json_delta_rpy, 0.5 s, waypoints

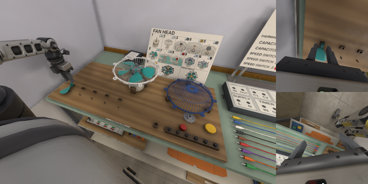R 206 -365 258, 0 0 -100, -76 65 0, 110. L 295 652 68, 0 0 -100, 20 -98 0, 30. Base. Head 32 47. Camera 108 42 477, 58 36 -73, 53 -85 0

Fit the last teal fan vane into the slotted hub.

{"left": {"position": {"x": -0.3, "y": -2.5, "z": -22.4}, "rotation": {"roll": 0.0, "pitch": 0.0, "yaw": -0.8}}, "base": {"forward": -0.1, "left": 0.0, "turn_left": 0.0}}
